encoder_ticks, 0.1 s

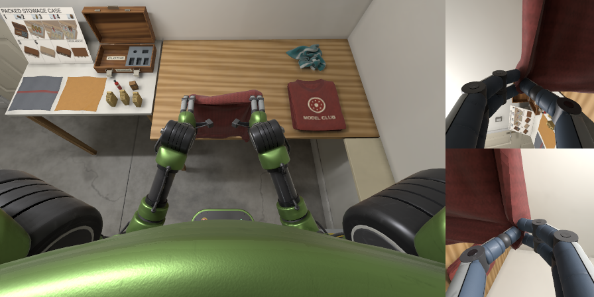R joints -24 -15 134 -14 -87 21, 514 -115 417, 97 0 -26, 26 0 97, 0, tips 0 -7 145, 12 6 146, -12 7 147. L joints -24 -15 134 -14 -86 21, 514 114 417, 97 0 -25, -25 0 -97, 0, tips 0 8 144, 12 -7 147, -12 -6 147. Torso joints 841. Base. Head 0 68. Camera 89 0 1021, 38 0 -93, 0 -100 0
1772,1878,3571,1892,1064,2288,0,0,-7,145,12,6,146,-12,7,147,1770,1876,3570,1893,1070,2289,0,0,8,144,12,-7,147,-12,-6,147,841,0,0,2048,2047,2821

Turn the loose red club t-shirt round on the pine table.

1769,1875,3573,1890,1066,2290,0,0,22,127,12,-15,134,-12,-17,134,1768,1873,3573,1891,1071,2291,0,0,-20,127,12,16,134,-12,18,134,841,0,0,2048,2046,2820
